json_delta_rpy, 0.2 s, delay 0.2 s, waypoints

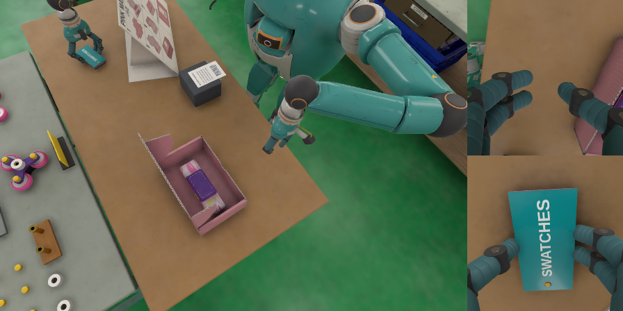R 548 -526 819, 1 0 -100, -100 -5 -2, 49, tips 0 -33 145, 12 33 146, -12 33 146. L 414 258 954, 7 -1 -100, 100 0 7, 24, tips 0 21 145, 12 -20 146, -12 -20 147. Base. Camera 786 390 1678, -33 -25 -91, -68 73 5

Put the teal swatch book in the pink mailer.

{"right": {"position": {"x": 1.0, "y": 0.3, "z": 58.7}, "rotation": {"roll": 0.0, "pitch": -0.1, "yaw": -0.5}, "grip": 0.27, "thumb": {"thumb_x": 0.0, "thumb_y": 32.7, "thumb_z": -11.9}, "index": {"index_x": 0.0, "index_y": -27.8, "index_z": -8.0}, "middle": {"middle_x": 0.0, "middle_y": -27.8, "middle_z": -8.0}}, "left": {"position": {"x": -0.1, "y": 0.1, "z": 0.2}, "thumb": {"thumb_x": 0.0, "thumb_y": 0.1, "thumb_z": 0.0}, "index": {"index_x": 0.0, "index_y": 0.3, "index_z": -0.1}, "middle": {"middle_x": 0.0, "middle_y": -0.7, "middle_z": 0.0}}, "base": {"forward": -0.1, "left": -0.4, "turn_left": 0.0}}
